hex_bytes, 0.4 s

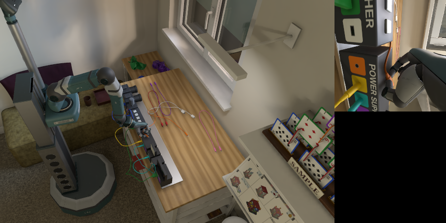R -81 1473 1066, 47 70 -53, 76 0 65, 1, tips 17 35 107, 20 56 108, 6 45 63. Base. Camera 2351, 3 75 66, 100 -4 0

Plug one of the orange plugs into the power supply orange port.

7C17E67AD800800800FFF8148057F6800800800800800800800800800
